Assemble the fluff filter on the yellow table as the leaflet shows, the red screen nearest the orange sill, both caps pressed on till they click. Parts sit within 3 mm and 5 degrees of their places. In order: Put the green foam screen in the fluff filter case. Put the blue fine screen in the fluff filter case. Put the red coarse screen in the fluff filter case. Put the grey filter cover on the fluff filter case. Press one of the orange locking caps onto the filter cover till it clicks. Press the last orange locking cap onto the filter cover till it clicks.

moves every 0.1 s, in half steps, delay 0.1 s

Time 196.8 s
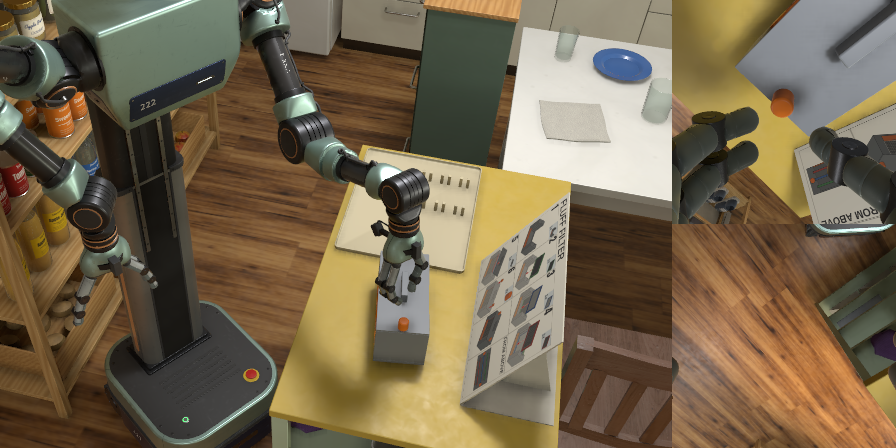C545 R402791487500600500576500565126t500425646i512574647m488574647e354670496 L537807512507598482578506562031t500524645i512477646m488477646e487773584

L495476511
hold
hold
hold
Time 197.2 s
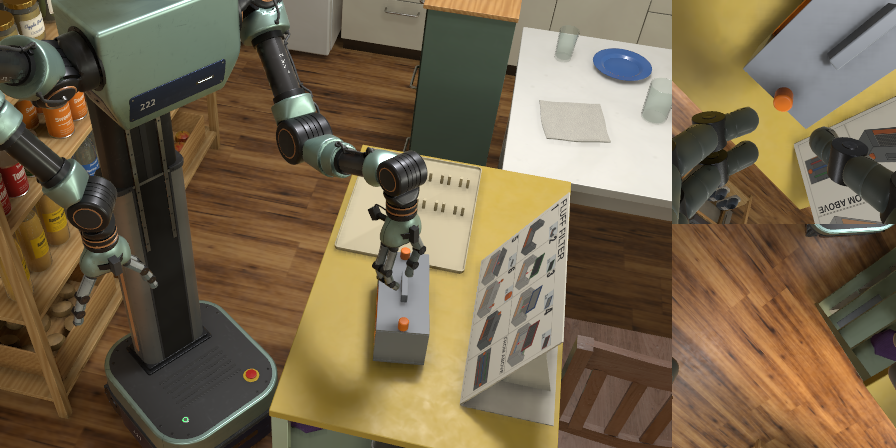C545 R402791487500600500576500565126t500425646i512574647m488574647e354670496 L536803513506598482578506562031t500524645i512477646m488477646e487773584

hold
hold
L501498504
L503498505
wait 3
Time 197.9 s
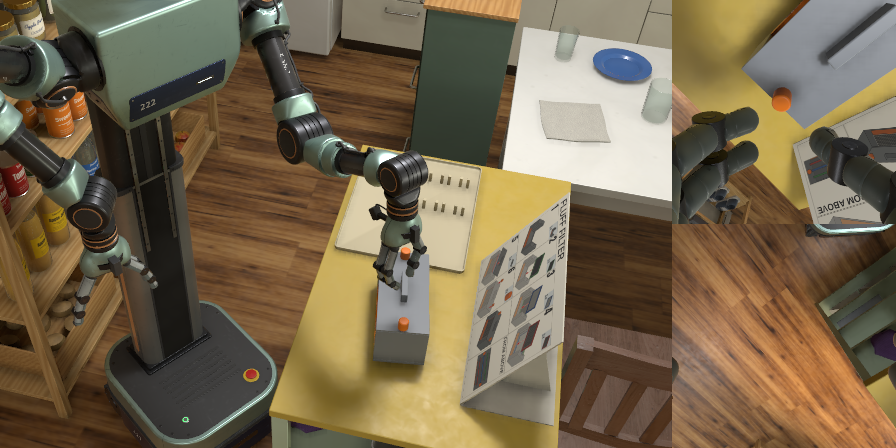C545 R402791487500600500576500565126t500425646i512574647m488574647e354670496 L537803514506598482578506562031t500524645i512477646m488477646e487773584

hold
hold
hold
hold
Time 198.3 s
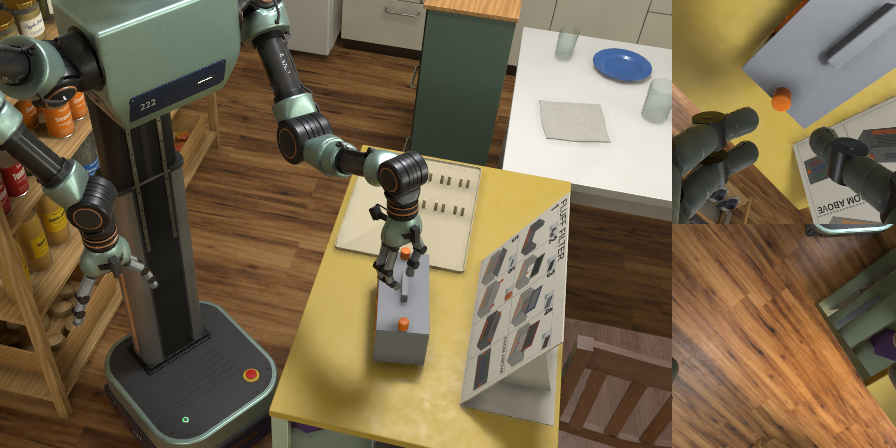C545 R402791487500600500576500565126t500425646i512574647m488574647e354670496 L537803514506598482578506562031t500524645i512477646m488477646e487773584

hold
hold
hold
hold
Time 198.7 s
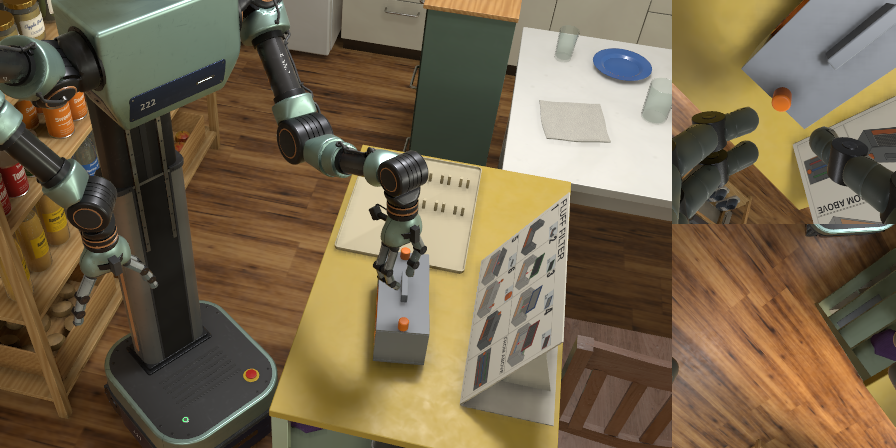C545 R402791487500600500576500565126t500425646i512574647m488574647e354670496 L537803514506598482578506562031t500524645i512477646m488477646e487773584

done
